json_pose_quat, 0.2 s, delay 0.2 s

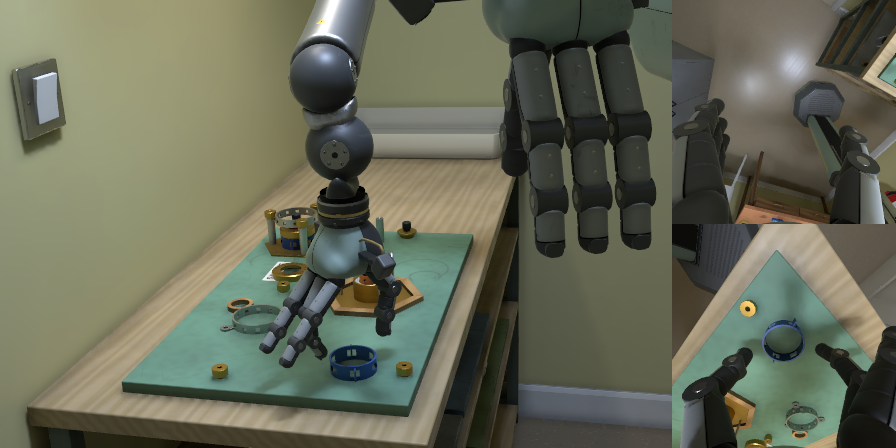R 467 -68 64, 0 -1 -100, 88 48 -1, 73, tips 0 -47 145, 23 103 129, 0 44 146, -23 103 129. L 380 413 382, 0 0 -100, 0 -100 0, 126, tips 0 76 145, 23 -74 147, 0 -74 147, -23 -74 147. Base. Camera 543 924 540, -6 -95 -32, -99 9 -6
{"right": {"position": [0.467, -0.068, 0.064], "rotation": [0.000, 0.512, 0.859, -0.005], "gripper": 0.073, "thumb": [0.000, -0.047, 0.145], "index": [0.023, 0.103, 0.129], "middle": [0.000, 0.044, 0.146], "ring": [-0.023, 0.103, 0.129]}, "left": {"position": [0.380, 0.413, 0.382], "rotation": [0.001, 1.000, 0.000, -0.001], "gripper": 0.126, "thumb": [0.000, 0.076, 0.145], "index": [0.023, -0.074, 0.147], "middle": [0.000, -0.074, 0.147], "ring": [-0.023, -0.074, 0.147]}, "base": [0.000, 0.000, 0.000]}

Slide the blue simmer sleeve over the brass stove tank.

{"right": {"position": [0.467, -0.069, 0.061], "gripper": 0.074, "index": [0.023, 0.102, 0.129], "middle": [0.000, 0.045, 0.146]}, "left": {"position": [0.379, 0.413, 0.382], "rotation": [0.001, 1.000, 0.000, 0.000]}}
